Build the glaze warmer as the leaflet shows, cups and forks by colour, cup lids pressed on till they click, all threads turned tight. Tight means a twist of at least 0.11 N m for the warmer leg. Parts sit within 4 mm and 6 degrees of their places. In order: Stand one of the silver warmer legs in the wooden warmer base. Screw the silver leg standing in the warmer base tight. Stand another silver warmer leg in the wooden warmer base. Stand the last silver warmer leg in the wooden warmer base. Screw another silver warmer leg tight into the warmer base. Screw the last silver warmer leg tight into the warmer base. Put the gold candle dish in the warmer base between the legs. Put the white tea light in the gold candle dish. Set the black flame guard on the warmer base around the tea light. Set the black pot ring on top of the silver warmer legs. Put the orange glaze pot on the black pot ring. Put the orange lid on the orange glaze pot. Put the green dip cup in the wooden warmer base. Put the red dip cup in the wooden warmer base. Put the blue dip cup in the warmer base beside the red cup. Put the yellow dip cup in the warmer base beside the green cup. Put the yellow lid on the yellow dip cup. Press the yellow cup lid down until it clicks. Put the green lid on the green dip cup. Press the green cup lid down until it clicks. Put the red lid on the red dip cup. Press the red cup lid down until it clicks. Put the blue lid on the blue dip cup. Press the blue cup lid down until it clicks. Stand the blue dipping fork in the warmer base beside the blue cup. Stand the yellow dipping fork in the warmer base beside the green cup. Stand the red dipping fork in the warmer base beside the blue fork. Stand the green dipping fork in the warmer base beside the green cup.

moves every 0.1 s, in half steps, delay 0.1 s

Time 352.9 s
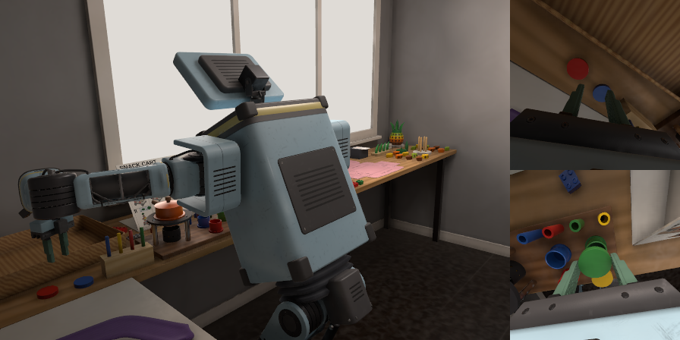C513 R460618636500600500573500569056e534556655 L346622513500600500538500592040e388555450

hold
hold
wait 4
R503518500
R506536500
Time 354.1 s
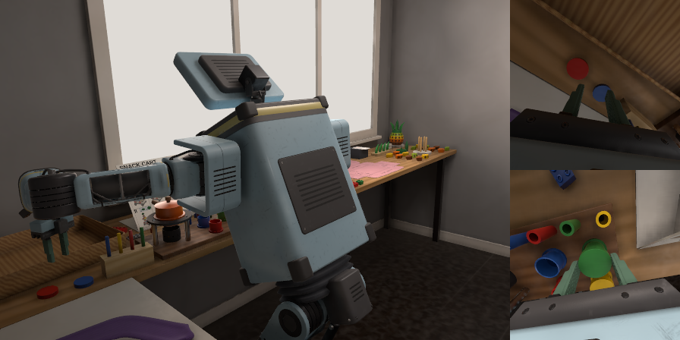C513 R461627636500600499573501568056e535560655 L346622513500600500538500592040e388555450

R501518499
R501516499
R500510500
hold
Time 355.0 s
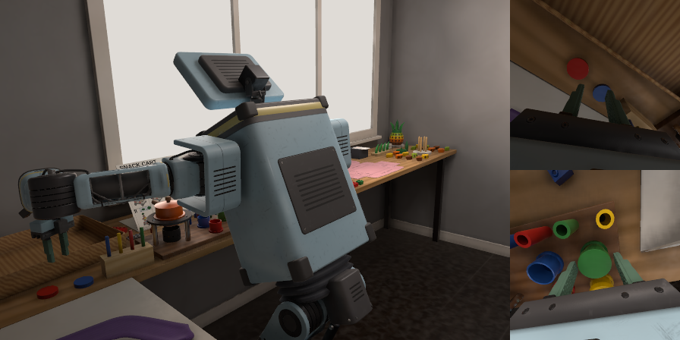C513 R461632636500600500573500568066e535563655 L346622513500600500538500592040e388555450

R500494500
R500486500
R499480501
R500480500
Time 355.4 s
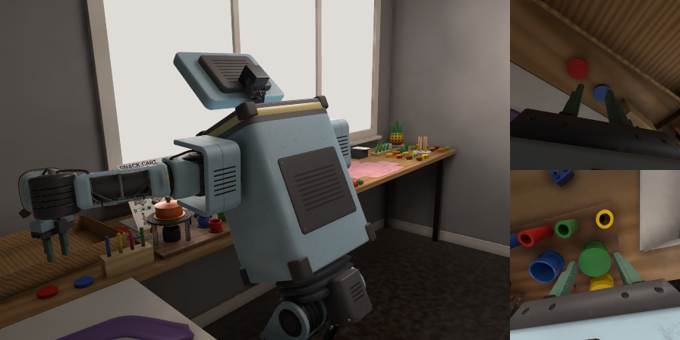C513 R461630636500600500573500568066e535562655 L346622513500600500538500592040e388555450

R500486500
R500494500
hold
R500500500500500500476
hold
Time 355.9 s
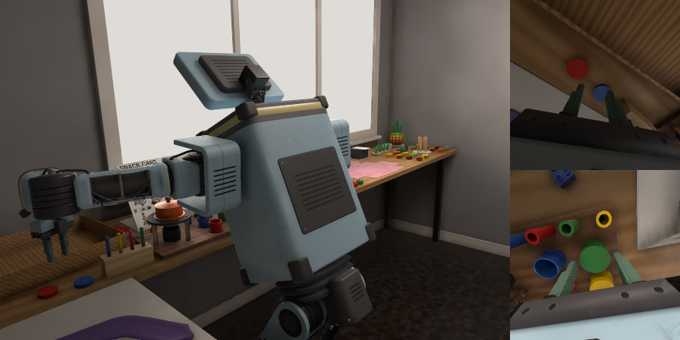C513 R461627636500600500573500568066e535561655 L346622513500600500538500592040e388555450

hold
hold
R500500500500500500480
hold
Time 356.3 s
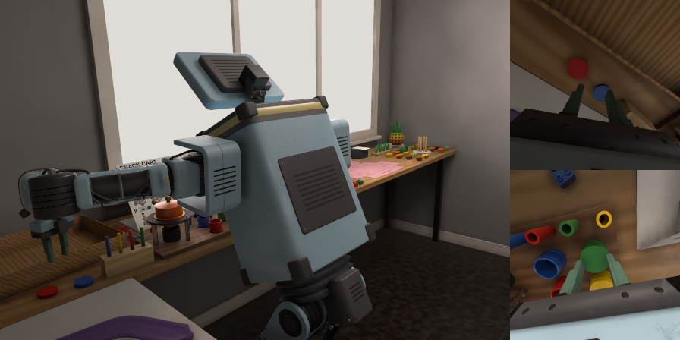C513 R461627636500600500573500568042e535561655 L346622513500600500538500592040e388555450

hold
hold
R500502500
R500508500
R500516500
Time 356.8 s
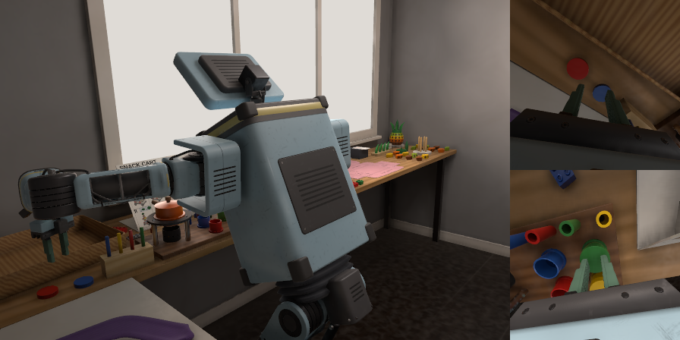C513 R461627636500600500573500568022e535561655 L346622513500600500538500592040e388555450

R500520500
R500522500
R501530499
R501534499
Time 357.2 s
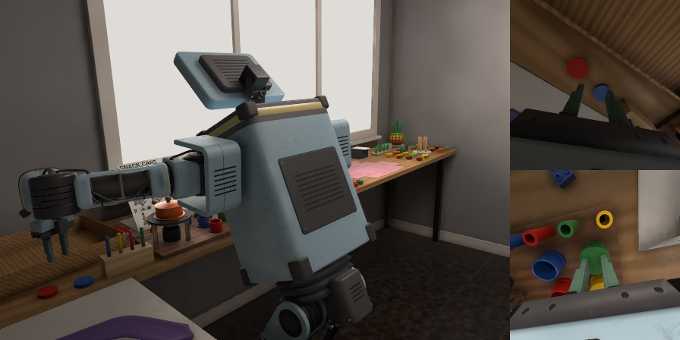C513 R461629636500600500573500568022e535562655 L347622513500600500538500592040e388555450

R503534500
R503532500499500499505
R503522500
R503510500499500499513
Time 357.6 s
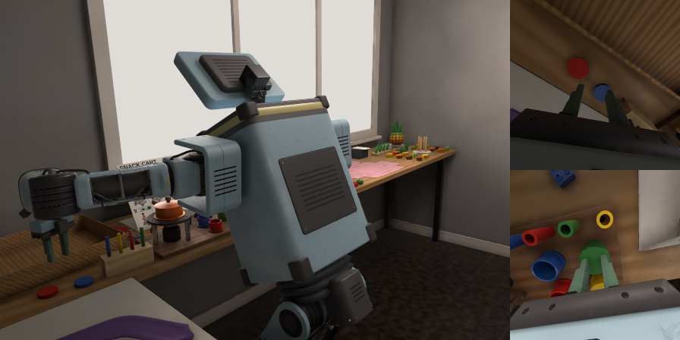C513 R460629636499600501573500568023e535562655 L347622513500600500538500592040e388555450

R501492501e501488501
R503474503499500499506
R501464501
R500472500
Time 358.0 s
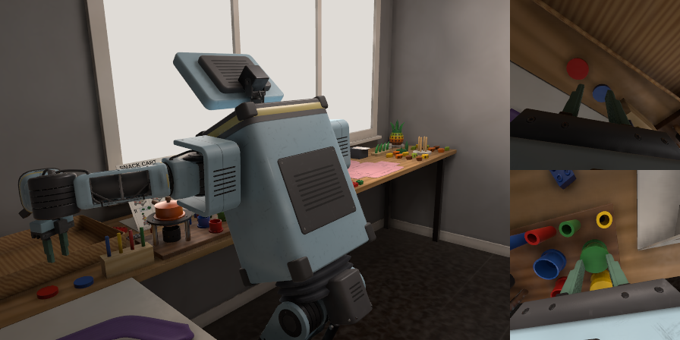C513 R461627636500600500573500568040e535560655 L346622513500600500538500592040e388555450

R499486499
hold
hold
hold
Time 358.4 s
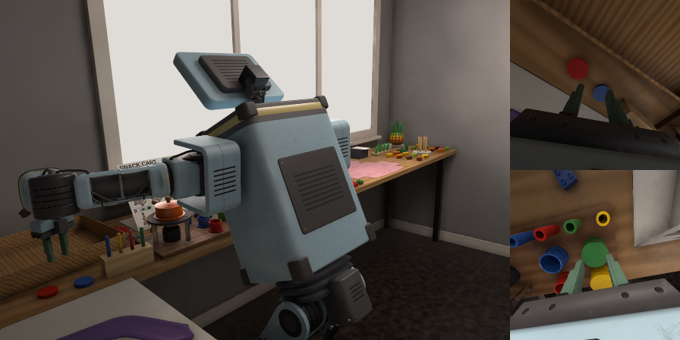C513 R461623636500600499573500568040e535558655 L346622513500600500538500592040e388555450

R500500500
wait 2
R510488507500502500500 L493512490500500500510
R526476516500504500500 L484526479500500500528
R549480530500508500500 L475538468500498500500
R572490543500512500500 L471544464500498500521
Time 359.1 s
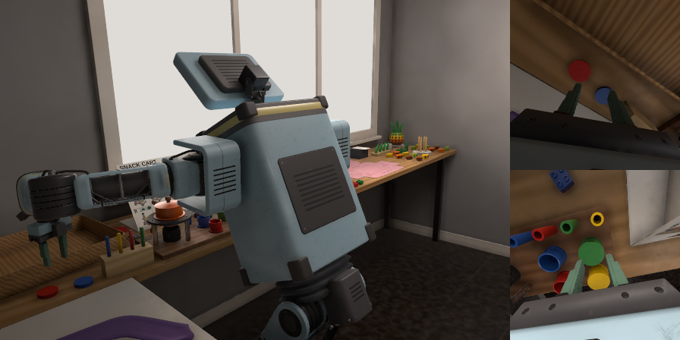C513 R463620638500600500574500567040e538557656 L345625511500600500538500592056e388555449

R584500551500514500500 L476540470
R588506553500514500500 L484528479
R591510553500514500500e595496496 L488514489
R588510553501514499500 L496504496
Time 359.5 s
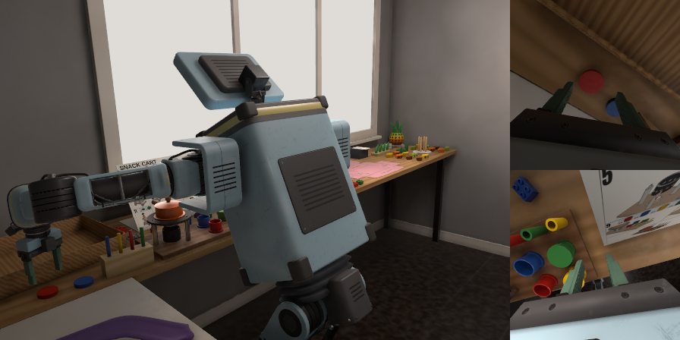C513 R481619648500600499580501560040e557557658 L339633504500600500538500593077e388557449

R585510553501512499500
R579512547499510499500
R562508536500508500500
R540504524501506499500
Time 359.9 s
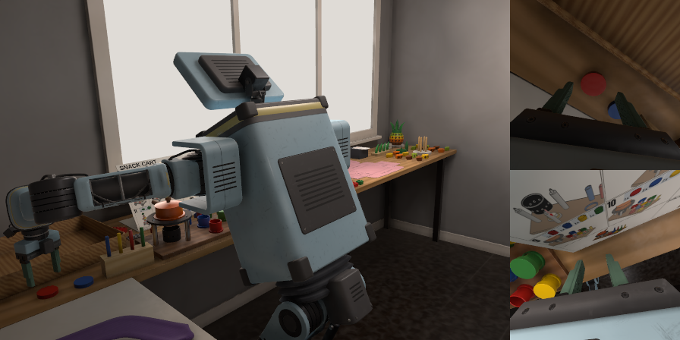C513 R499622659500600499586501552040e576557655 L339634504500600500538500593077e388557449

R519502512
hold
R500500500500500500500
hold
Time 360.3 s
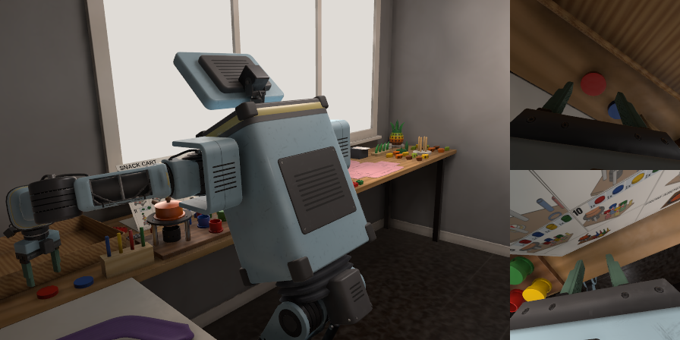C513 R505622663500600500587500550040e581557653 L339634504500600500538500593077e388557449

hold
hold
L501514499
L504528496501498501500
L504540496
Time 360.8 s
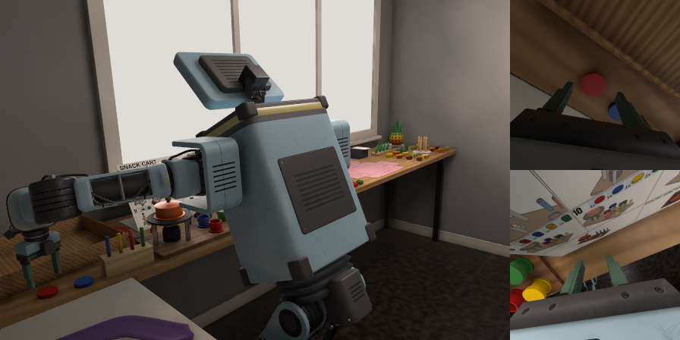C513 R505622662500600500587500550040e581557653 L339636503500600500537500593077e388558449

L504546496
L503540497
L501528499
L500514500
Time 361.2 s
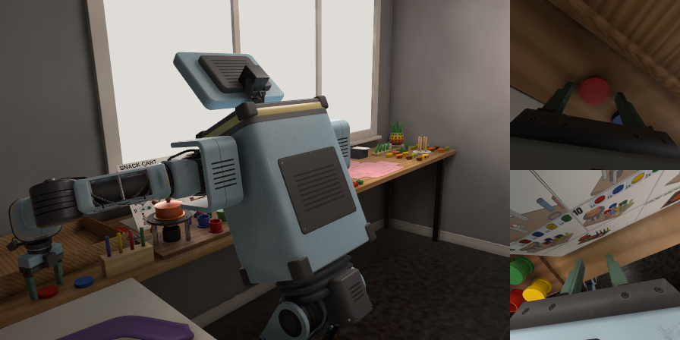C513 R505622662500600500587500550040e581557653 L340644503500600500537500593077e388560450

hold
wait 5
L500500500501500499476
hold
L500500500500500500500
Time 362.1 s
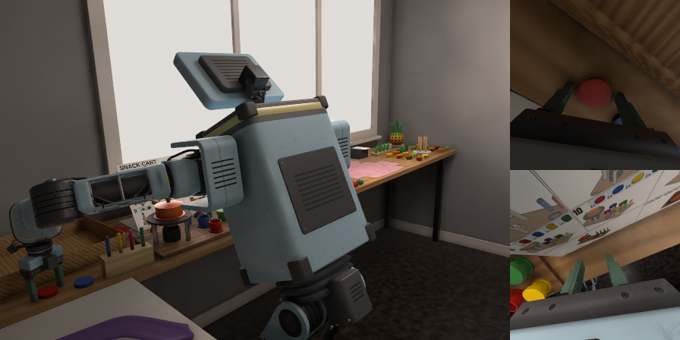C513 R505622662500600500587500550040e581557653 L340645503500600501537500593074e388560450

hold
hold
hold
L500500500500500500496
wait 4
L499480499500502500500
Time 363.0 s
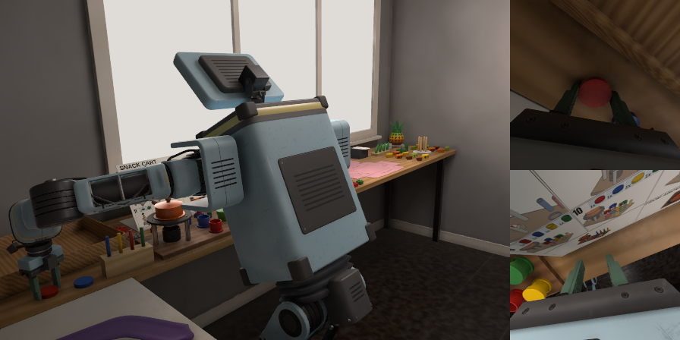C513 R505622662500600500587500550040e581557653 L340645503500600501537500593056e388560450

L499454499500504500500
R500500500 L500426500500506500500
L500408500500508500500
L503398500500510500500
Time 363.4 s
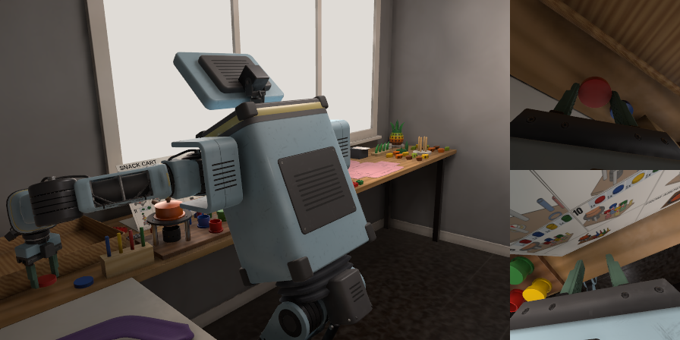C513 R505622662500600500587500550040e581557653 L340633503500600501540499592056e389558448

L509394505499512499500
L520398516499512499500
L533406529500512500500
L551422542499514501500e496482504
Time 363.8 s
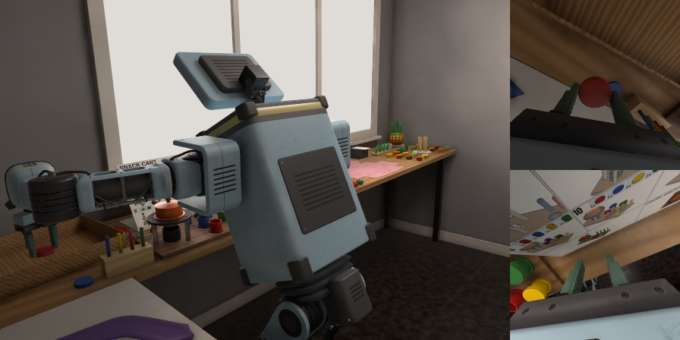C513 R505622662500600500587500550040e581557653 L343611505500600501548499588056e391555445

L567440555499514499500e490482513
L574462564499512499500e488486522
L580482567500512500500
L583494570500512500500
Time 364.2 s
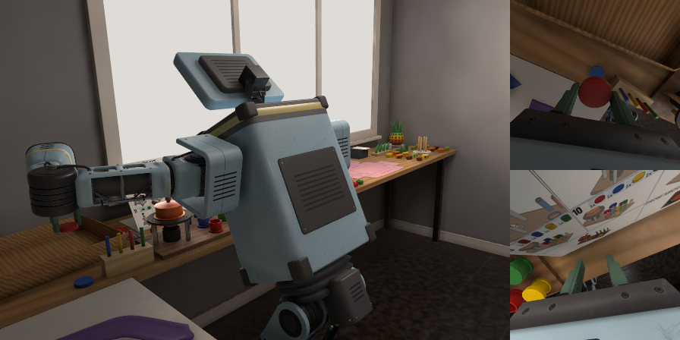C513 R505622662500600500587500550040e581557653 L357599518499600500556500583056e389551447

L583500570500510497500
L581500571501510499500
L581502571501510499500e479486554
L583500570500510500500e479482560
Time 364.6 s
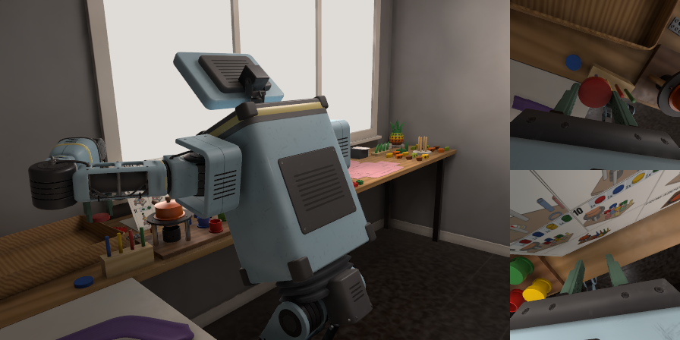C513 R504622662500600500587500550040e581557653 L376599534500600500563500578056e385550456

L583498570500510500500e479486571
L583500570500510500500e481490578
L581500571501510499500e486488585
L581500571501510499500e490486589
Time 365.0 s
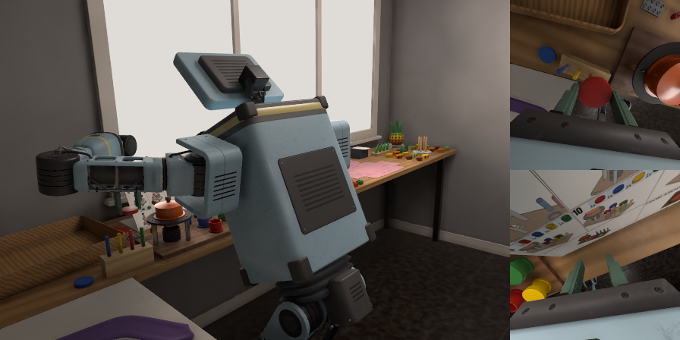C513 R505622662500600500587500550040e581557653 L394599549499600500569501573056e381547472

L583500570500510497500e496488598
L581500571500510500500e502486600
L581500571500510500500
L583500570500510500500
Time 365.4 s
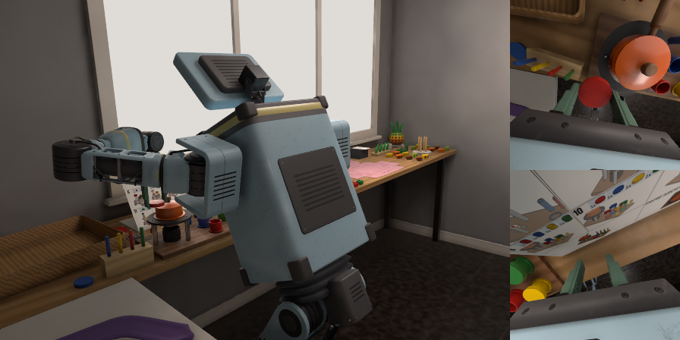C513 R504622662500600500587500550040e581557653 L412599566499600500574500567056e380544493

L581498571501510499500
L581500571501510499500
L581502571501510499500e538492599
L581504571500510500500e547492599
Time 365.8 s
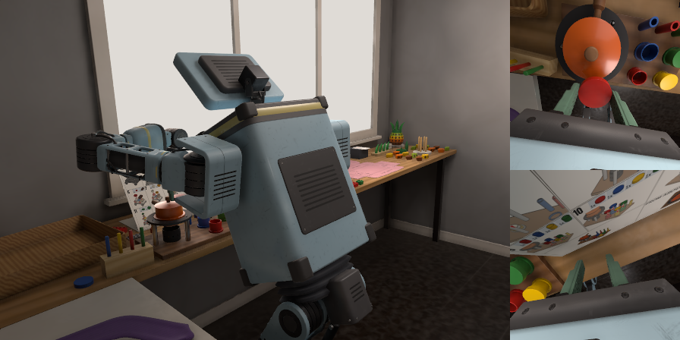C513 R504622662500600500587500550040e581557653 L430599581500600500579500561056e384543516

L581508571500510500500e551500595
Re500496500 L578524566501512499500e553510586
R500500500 L573540563503514500500
L557560551503514500500
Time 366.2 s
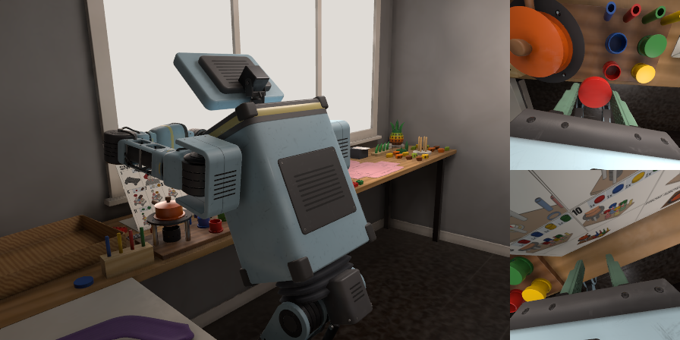C513 R505622663500600500587500550040e581557653 L447602597500600500584500554056e395543537

L541578536500512500500
L520568519500508500500
L507548507
L501524501501502499500
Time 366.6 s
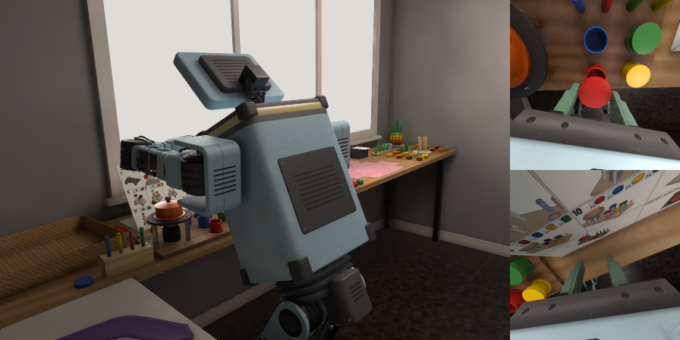C513 R505622663500600500587500550040e581557653 L455617603500600500588501548056e403551547

L500508500
hold
L499500499
hold
hold
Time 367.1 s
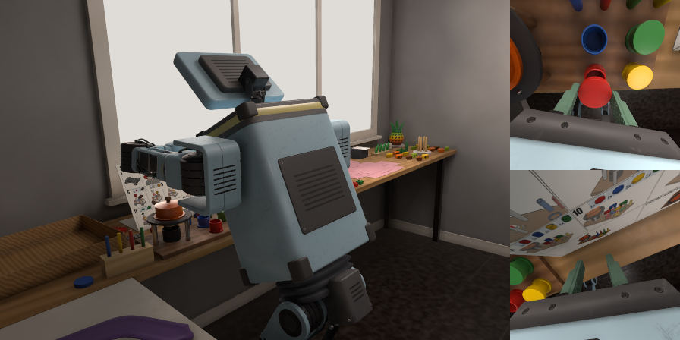C513 R505622663500600500587500550040e581556653 L455619603500600500588500547056e403553547

hold
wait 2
L499518504
L496538507e506514505
L497546506
